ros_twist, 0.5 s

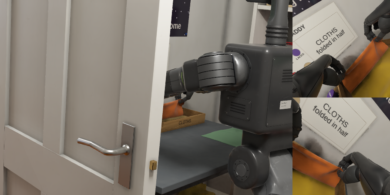R 728 -284 88, 48 7 -87, 86 13 49, 0, tips 17 44 122, 24 60 124, 5 54 125, -10 43 56, -22 42 51. L 694 -92 88, 47 -7 -88, -87 14 -48, 0, tips 15 -44 123, 23 -55 125, 5 -53 124, -10 -43 56, -22 -42 51. Base. Camera -899 1156 537, 78 -59 -20, -59 -80 8

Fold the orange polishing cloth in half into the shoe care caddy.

right_twist: {linear: {x: 0.046, y: 0.009, z: 0.047}, angular: {x: 0.01, y: -0.06, z: 0.00}}
right_gripper: {position: 0.000}
right_thumb: {thumb_x: 0.000, thumb_y: 0.000, thumb_z: 0.000}
right_index: {index_x: 0.000, index_y: 0.000, index_z: 0.000}
right_middle: {middle_x: 0.000, middle_y: 0.000, middle_z: 0.000}
right_ring: {ring_x: 0.000, ring_y: 0.000, ring_z: 0.000}
right_little: {little_x: 0.000, little_y: 0.000, little_z: 0.000}
left_twist: {linear: {x: 0.051, y: 0.010, z: 0.048}, angular: {x: -0.01, y: -0.07, z: -0.02}}
left_gripper: {position: 0.000}
left_thumb: {thumb_x: 0.000, thumb_y: 0.000, thumb_z: 0.000}
left_index: {index_x: 0.000, index_y: 0.000, index_z: 0.000}
left_middle: {middle_x: 0.000, middle_y: 0.000, middle_z: 0.000}
left_ring: {ring_x: 0.000, ring_y: 0.000, ring_z: 0.000}
left_little: {little_x: 0.000, little_y: 0.000, little_z: 0.000}
cmd_vel: {linear: {x: 0.000, y: 0.000}, angular: {z: 0.000}}
